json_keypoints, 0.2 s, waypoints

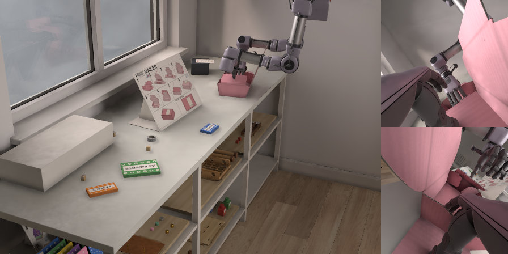R 364 -108 795, -3 1 -100, 0 100 1, 91, tips 16 -7 124, 25 99 126, 5 100 124, -16 100 121, -38 96 106. L 381 47 914, 0 -61 -79, 0 79 -61, 66, tips 15 -1 124, 24 -83 125, 5 -83 125, -14 -84 121, -36 -84 109. Base. Camera -43 2796 1793, 22 -89 -41, -97 -24 1
{"right": {"points": [367.6, -109.8, 915.3, 364.4, -163.6, 794.6, 364.4, -52.7, 796.2], "thumb": [15.8, -6.9, 123.9], "index": [25.2, 98.7, 125.6], "middle": [5.0, 99.5, 123.7], "ring": [-15.5, 99.6, 121.4], "little": [-38.4, 96.2, 106.2]}, "left": {"points": [381.3, 120.3, 1009.1, 381.1, 81.3, 887.7, 381.4, 12.9, 940.3], "thumb": [14.7, -1.5, 123.7], "index": [23.7, -82.6, 125.4], "middle": [5.0, -83.0, 125.0], "ring": [-14.1, -83.9, 121.2], "little": [-35.7, -83.6, 109.2]}, "base": [0.0, 0.0, 0.000]}

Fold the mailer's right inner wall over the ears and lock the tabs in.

{"right": {"points": [365.4, -111.8, 905.0, 360.9, -163.8, 784.2, 361.4, -55.9, 785.9], "thumb": [14.8, -4.4, 124.4], "index": [25.0, 97.7, 125.6], "middle": [5.0, 97.8, 125.1], "ring": [-15.6, 99.8, 121.4], "little": [-39.1, 98.1, 104.8]}, "left": {"points": [380.7, 101.3, 982.3, 380.8, 45.2, 873.8, 380.9, 9.6, 901.6], "thumb": [15.9, -25.8, 121.4], "index": [23.2, -75.0, 124.9], "middle": [5.0, -78.8, 124.5], "ring": [-13.9, -83.0, 121.7], "little": [-35.8, -83.7, 109.2]}, "base": [0.1, -0.1, 0.000]}
